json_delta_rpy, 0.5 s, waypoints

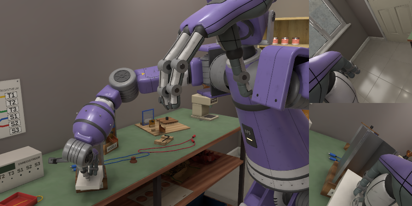R 503 -293 113, -11 -32 -94, -34 -88 34, 1, tips 15 38 124, 21 57 126, 4 51 124, -12 49 122. L 424 397 529, 0 0 -100, -100 0 0, 96, tips 15 12 123, 21 -106 124, 4 -106 125, -13 -107 122. Base. Camera 629 748 611, -34 -91 -23, -94 35 -2

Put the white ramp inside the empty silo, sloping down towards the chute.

{"right": {"position": {"x": 0.3, "y": -12.8, "z": 0.0}, "rotation": {"roll": 0.1, "pitch": 0.0, "yaw": 2.8}, "grip": 0.00, "thumb": {"thumb_x": -1.4, "thumb_y": 10.8, "thumb_z": -3.4}, "index": {"index_x": -1.1, "index_y": -13.6, "index_z": -5.3}, "middle": {"middle_x": 0.7, "middle_y": -6.8, "middle_z": -3.7}, "ring": {"ring_x": 0.0, "ring_y": 0.8, "ring_z": 0.0}}, "left": {"position": {"x": -0.1, "y": 0.2, "z": 0.0}}}
